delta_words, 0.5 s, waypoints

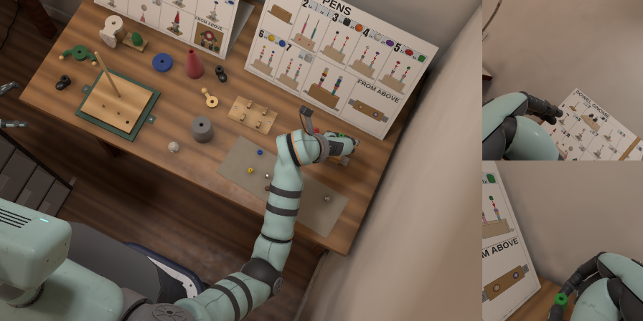R 231 1228 435, 17 82 55, 96 0 -29, 3, tips 15 27 91, 15 49 92, 6 37 54. L -519 1159 490, 94 1 34, 34 9 -94, 81, tips 13 10 103, 18 -89 104, 3 -89 105. Base. Camera 1368, -1 96 29, 100 1 0

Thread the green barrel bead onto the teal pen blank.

R left 1 down 16 tipaway 0 close 3t500504499i501496498m500500501 L right 0 B500500500
